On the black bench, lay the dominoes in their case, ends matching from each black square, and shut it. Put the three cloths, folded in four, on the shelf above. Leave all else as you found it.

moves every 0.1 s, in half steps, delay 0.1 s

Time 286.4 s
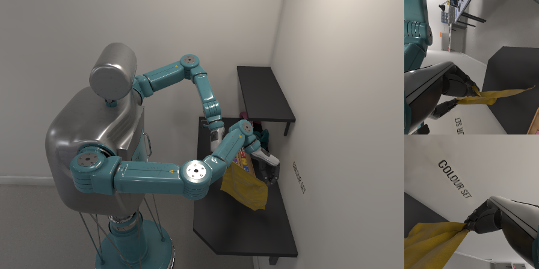C537 R568676409504592462594483470000t514547623i522551626m503551627e500638376 L531679441555582484528500596000t509454624i522453624m503446629e490617536

R483498468 L482480471
R484498470e496496462 L482480471
R484500470e494496463 L483482468
R483500468e494498463 L482484469
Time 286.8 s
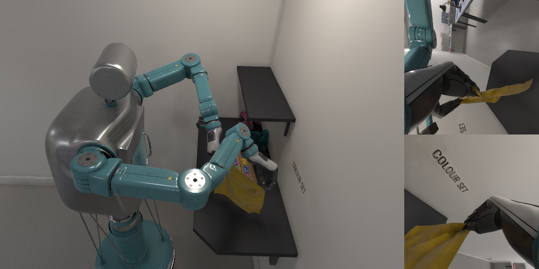C537 R564675403504592462594483470000t514547623i522551626m503551627e499638368 L528675434555582484528500596000t509454624i522453624m503446629e492614532

R483502468 L481488467
R484502470 L481490467
R484504470 L480492465
R483504468 L480494465
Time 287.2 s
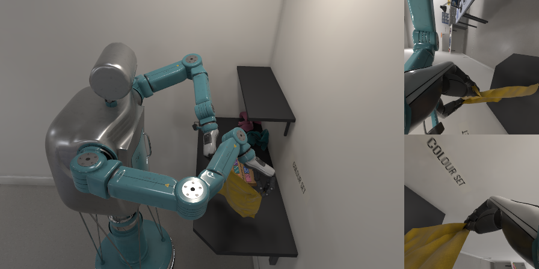C537 R561676396504592462594483470000t514547623i522551626m503551627e498638360 L524672427555582484528500596000t509454624i522453624m503446629e494613527

R485502467 L480496465e509494472
R486502469 L480496465
R484504470 L482496464
R484504470 L482496464
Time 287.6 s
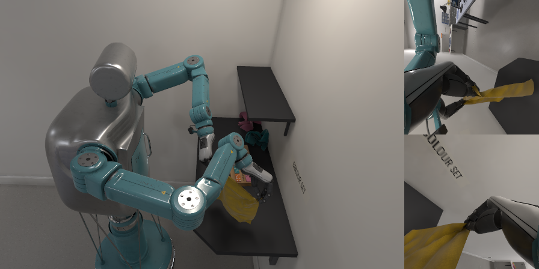C537 R557676390504592462594483470000t514547623i522551626m503551627e496639353 L520672420555582484528500596000t509454624i522453624m503446629e496612520

R484504470 L480496465
R484504470 L480496465
R483504468 L480496465
R483502468 L480496465
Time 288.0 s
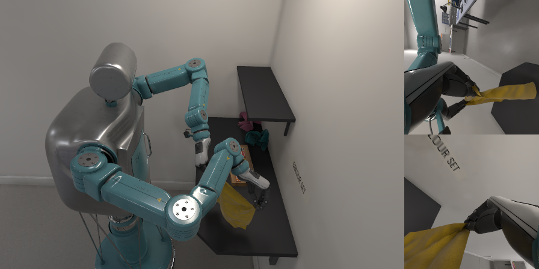C537 R553677383504592462594483470000t514547623i522551626m503551627e493640346 L516671412555582484528500596000t509454624i522453624m503446629e498613513

R484502470 L480494465
R488502477 L485496472
R493502484 L489498481
R496502491 L493498490
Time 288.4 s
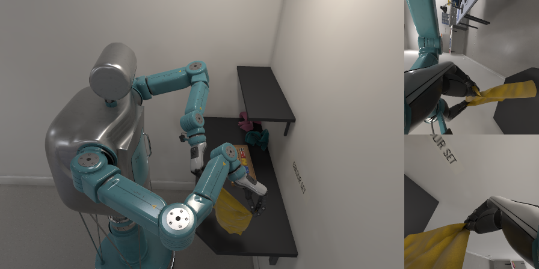C537 R550677378504592462594483470000t514547623i522551626m503551627e490641340 L512670405555582484528500596000t509454624i522453624m503446629e500613506

L497498497500502500500
hold
hold
hold
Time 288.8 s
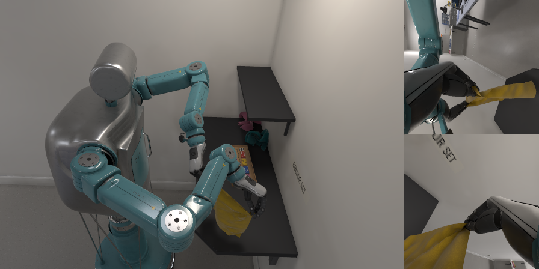C537 R550678377504592462594483470000t514547623i522551626m503551627e489641339 L511670404555582484529500596000t509454624i522453624m503446629e500613505

hold
hold
hold
hold
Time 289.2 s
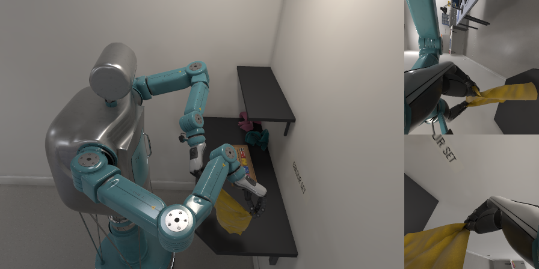C537 R550678377504592462594483470000t514547623i522551626m503551627e489641339 L512670404555582484529500596000t509454624i522453624m503446629e500613505

hold
hold
hold
hold
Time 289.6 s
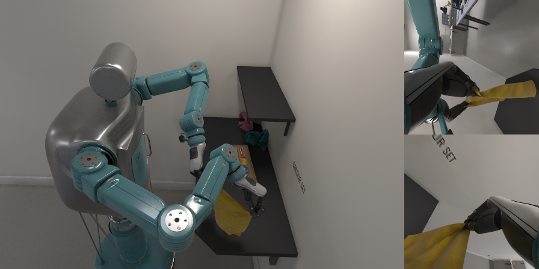C537 R550678377504592462594483470000t514547623i522551626m503551627e489641339 L512670404555582484529500596000t509454624i522453624m503446629e500613505

hold
hold
hold
hold
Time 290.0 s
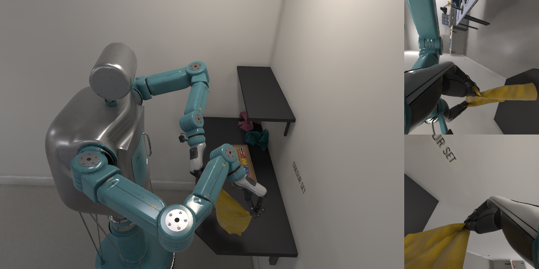C537 R550678377504592462594483470000t514547623i522551626m503551627e489641339 L512670404555582484529500596000t509454624i522453624m503446629e500613505

hold
hold
hold
hold
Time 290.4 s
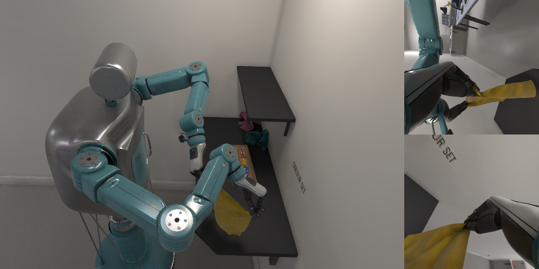C537 R550678377504592462594483470000t514547623i522551626m503551627e489641339 L512670404555582484529500596000t509454624i522453624m503446629e500613505

hold
hold
hold
hold
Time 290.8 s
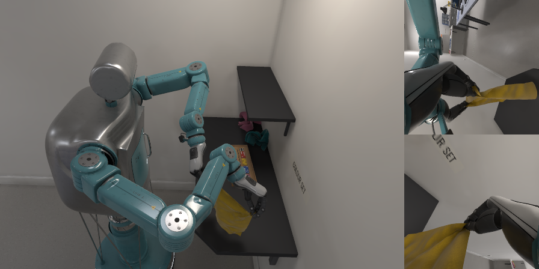C537 R550678377504592462594483470000t514547623i522551626m503551627e489641339 L512670404555582484529500596000t509454624i522453624m503446629e500613505

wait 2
R503508501 L501506502
R504514505e502500504 L502514505
R507522510501500502500e503504507 L501524508500498500500
R508522514e506508513 L502530510
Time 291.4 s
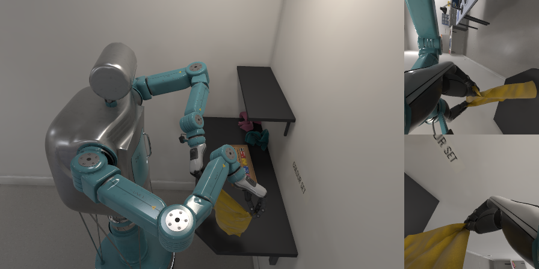C537 R550679377504592462594484470000t514547623i522551626m503551627e489641339 L512671405555582484529500596000t509454624i522453624m503446629e500614505

R511524519e508510518 L507532515
R514518522 L508528518
R516516526 L511522524
R516514526 L514520527
